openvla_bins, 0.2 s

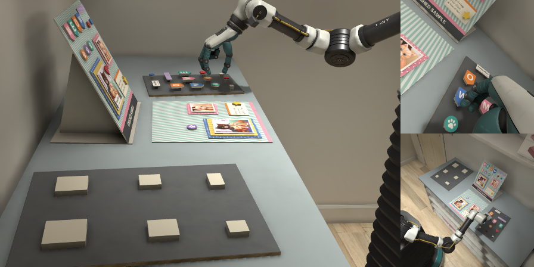R 52 -206 1596, -3 92 39, -98 5 -19, 38, tips 15 20 125, 24 73 126, 6 73 125, -10 40 66, -21 39 60. Base. Camera 506, 4 -92 -39

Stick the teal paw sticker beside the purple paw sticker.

128 130 129 128 128 128 101 128 128 128 128 128 128 128 128 128 128 128 128 128 128 128 128 128 128
